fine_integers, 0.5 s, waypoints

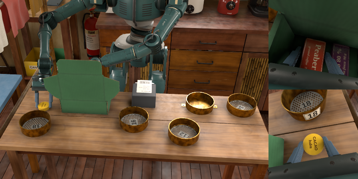R 575 -384 16, 60 11 -79, 17 -99 0, 56. L 525 -134 19, 54 6 -84, 12 -99 0, 70. Base. Camera 1724 286 1010, -80 -14 -58, -18 98 1
57523,-38424,1575,-29092,-2442,-9891,5580,52526,-13367,1902,-29749,-1712,-8830,6976,0,0,0

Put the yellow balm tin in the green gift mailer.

56930,-34760,8918,-29183,-2337,-9839,4735,52388,-12886,10552,-29844,-1326,-8865,6976,-3,-5,-1
